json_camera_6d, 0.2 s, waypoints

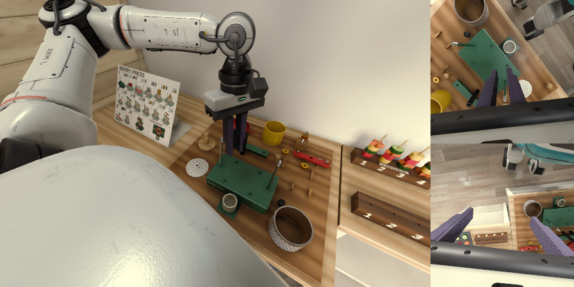R 312 100 37, 0 71 71, -69 -51 51, 128. L 52 13 433, 6 77 63, -89 32 -32, 20. Base. Head 46 45. Camera 549, 0 -71 -71
{"right": {"position": [0.312, 0.100, 0.037], "rotation": [-0.720, 0.490, -0.491, -0.694, -0.509, 0.509], "gripper": 0.128}, "left": {"position": [0.052, 0.013, 0.433], "rotation": [0.451, 0.546, -0.706, -0.891, 0.324, -0.319], "gripper": 0.020}, "base": [0.000, 0.000, 0.000], "head": [0.804, 0.785]}

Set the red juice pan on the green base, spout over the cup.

{"right": {"position": [0.312, 0.100, 0.037], "rotation": [-0.720, 0.490, -0.491, -0.694, -0.509, 0.510], "gripper": 0.128}, "left": {"position": [0.054, -0.036, 0.445], "rotation": [0.634, 0.437, -0.638, -0.768, 0.452, -0.453], "gripper": 0.020}, "base": [0.000, 0.000, 0.000], "head": [0.803, 0.782]}
